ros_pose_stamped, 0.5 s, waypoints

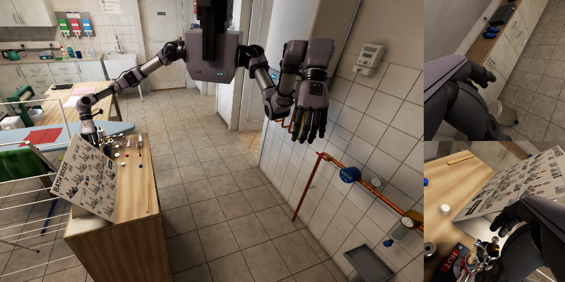R 410 -597 136, -1 5 -100, 80 60 2, 64, tips 15 7 125, 24 86 125, 5 87 126, -11 40 66, -27 37 60. L 593 425 530, 0 0 -100, -100 0 0, 96, tips 15 12 123, 26 -105 124, 5 -106 125, -16 -106 122, -40 -102 103. Base. Camera 1165 312 831, -80 -21 -57, -27 96 3
right_pose: {position: {x: 0.4095, y: -0.5972, z: 0.1358}, orientation: {x: -0.444, y: -0.896, z: -0.018, w: 0.014}}
right_gripper: {position: 0.0642}
right_thumb: {thumb_x: 0.0148, thumb_y: 0.0072, thumb_z: 0.1245}
right_index: {index_x: 0.0241, index_y: 0.0863, index_z: 0.1254}
right_middle: {middle_x: 0.0050, middle_y: 0.0865, middle_z: 0.1256}
right_ring: {ring_x: -0.0113, ring_y: 0.0399, ring_z: 0.0662}
right_little: {little_x: -0.0270, little_y: 0.0374, little_z: 0.0597}
left_pose: {position: {x: 0.5925, y: 0.4249, z: 0.5299}, orientation: {x: -0.707, y: 0.707, z: 0.000, w: 0.000}}
left_gripper: {position: 0.0960}
left_thumb: {thumb_x: 0.0150, thumb_y: 0.0120, thumb_z: 0.1231}
left_index: {index_x: 0.0259, index_y: -0.1054, index_z: 0.1244}
left_middle: {middle_x: 0.0050, middle_y: -0.1062, middle_z: 0.1253}
left_ring: {ring_x: -0.0161, ring_y: -0.1063, ring_z: 0.1217}
left_little: {little_x: -0.0397, little_y: -0.1020, little_z: 0.1032}
base: {forward: 0.0000, left: 0.0000, turn_left: 0.000}

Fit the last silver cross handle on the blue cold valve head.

right_pose: {position: {x: 0.3818, y: -0.5308, z: 0.1571}, orientation: {x: -0.287, y: -0.953, z: -0.064, w: -0.071}}
right_gripper: {position: 0.0644}
right_thumb: {thumb_x: 0.0146, thumb_y: 0.0068, thumb_z: 0.1245}
right_index: {index_x: 0.0240, index_y: 0.0869, index_z: 0.1254}
right_middle: {middle_x: 0.0050, middle_y: 0.0856, middle_z: 0.1251}
right_ring: {ring_x: -0.0114, ring_y: 0.0400, ring_z: 0.0657}
right_little: {little_x: -0.0272, little_y: 0.0374, little_z: 0.0593}
left_pose: {position: {x: 0.5924, y: 0.4245, z: 0.5295}, orientation: {x: -0.707, y: 0.707, z: 0.000, w: 0.000}}
left_thumb: {thumb_x: 0.0150, thumb_y: 0.0119, thumb_z: 0.1231}
base: {forward: -0.0002, left: -0.0001, turn_left: 0.000}
